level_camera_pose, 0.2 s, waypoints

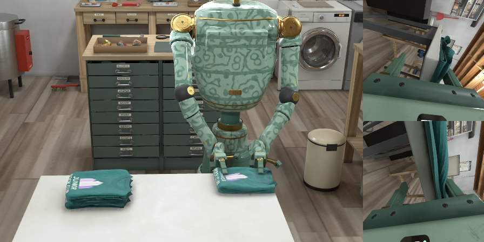R 181 1049 1882, 11 20 -97, 2 -98 -20, 80. L 331 1050 1890, -10 22 -97, -4 -98 -21, 80. Base. Camera 1803, 0 38 92, 100 -1 0
R545762720511520403502402480080 L583762722490522403496402479080 B500500500

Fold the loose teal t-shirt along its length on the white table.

R545762722511520403502402480080 L583763724490522403496402478080
